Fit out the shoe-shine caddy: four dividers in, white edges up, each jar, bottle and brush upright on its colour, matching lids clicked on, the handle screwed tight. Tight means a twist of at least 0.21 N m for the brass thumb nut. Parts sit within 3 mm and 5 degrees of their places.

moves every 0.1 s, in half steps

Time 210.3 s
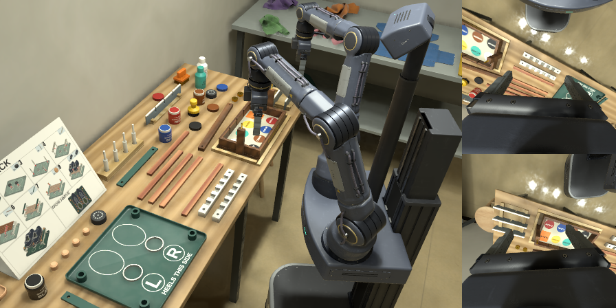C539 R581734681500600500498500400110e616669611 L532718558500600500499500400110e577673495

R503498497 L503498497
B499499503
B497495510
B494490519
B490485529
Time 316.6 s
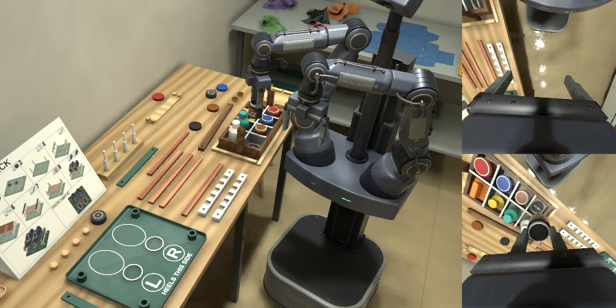C539 R537739619500600500532501405043e614671627 L568718544500600500582500443110e645672546

B492498500
hold
hold
hold
hold
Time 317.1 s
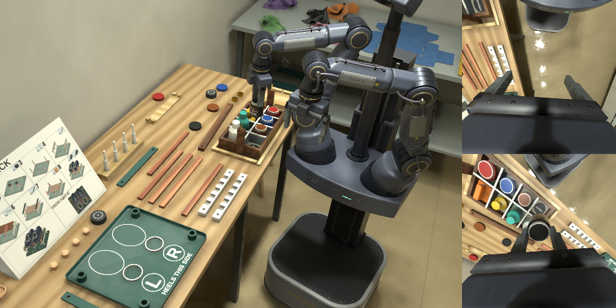C539 R537739620500600501532501405043e615671629 L568718546500600500582500443110e646672548

hold
R503524500
R503554500
R503588500498500499500
R504606498e465490501
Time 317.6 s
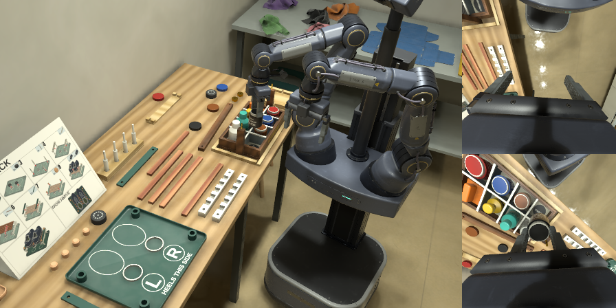C539 R537753620501600500532500405043e612670630 L569718546500600500582500443110e646672548

R504590498e464490499
R503562500
R503532500
R503510500
R502500501
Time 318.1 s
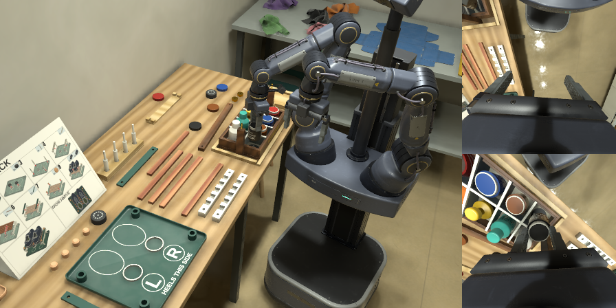C539 R538766620500600500532500405043e605668630 L569718546500600500582500443110e646673548

hold
hold
R503498500
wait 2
R503516503
R503532503
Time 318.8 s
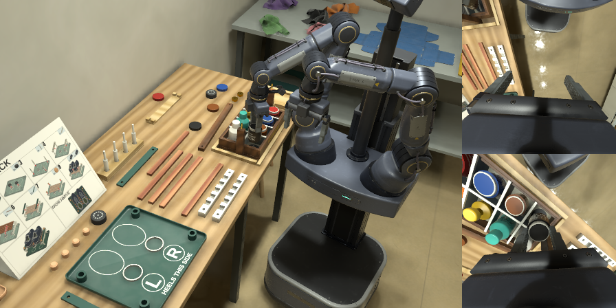C539 R538768620500600500532500405043e604668631 L569718546500600500582500443110e645673548

R502544501
R503546500
R503538500
R502524501
R502516501
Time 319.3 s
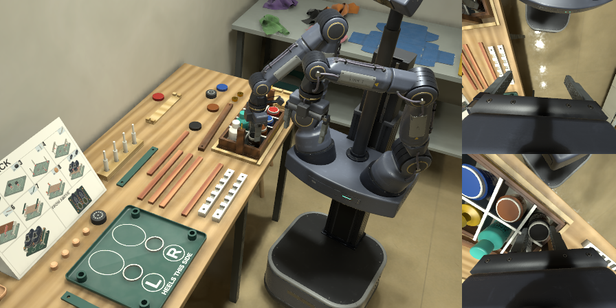C539 R538778620500600500532500405043e594666633 L568718546500600500582500443110e646673548

R503514500500500500514
hold
hold
R502502501
hold
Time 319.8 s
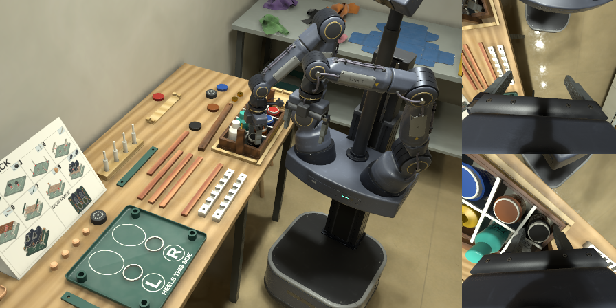C539 R538780620501600500532500405057e592666633 L568718546500600500582500443110e646673548

hold
hold
R500476503
R495452506e544504485
R474432518e533502486
R449426533500502500514
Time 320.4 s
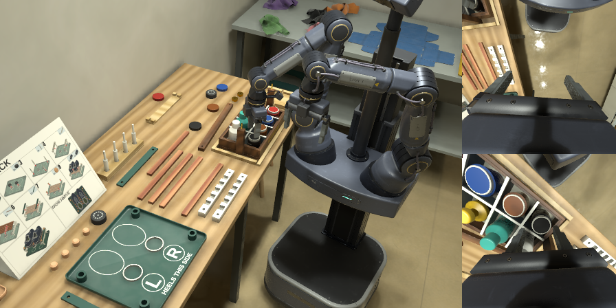C539 R535771622500600500532500405057e598667631 L569718546500600500582500443110e645673548

R423444547500504500500
R405472559500508500500
R397494562500510500500
R396506564502512501500
R397514562502512501500
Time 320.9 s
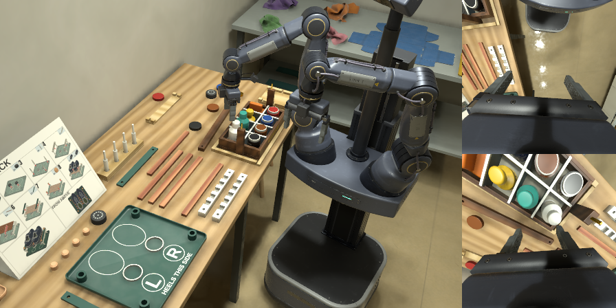C539 R510764636500600500525500403071e578667638 L568718546500600500582500443110e646672548

R400520562502510501500
R401532561502510501500
R405544559502510501500
R420564550500510503500
R436580538500510503500e420552545
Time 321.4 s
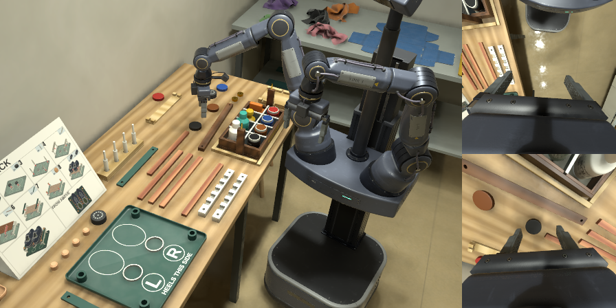C539 R484774652501600500516500401071e552677650 L568718546500600500582500443110e646672548

R463576521500508503500
R484558510500506503500
R497530500
hold
R503500500
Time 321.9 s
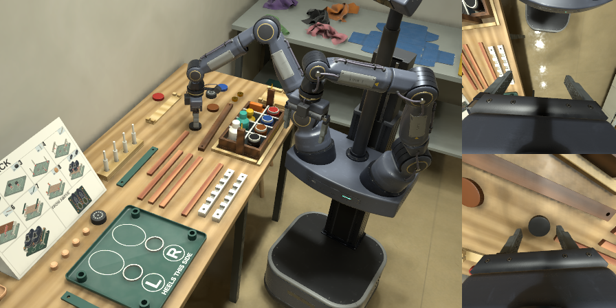C539 R479787655500600500511500401071e543683655 L568718546500600500582500443110e646672548

R502498501500502500500
hold
R503498500500500500500
R503500500
R503512500
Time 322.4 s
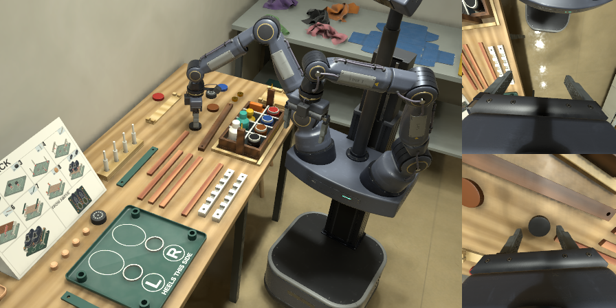C539 R478788655500600500511500401071e543683655 L568718546500600500582500443110e646672548

R500524500
R500528500
R501526498500500500460
R503520500500500500460
R503510500500500500460
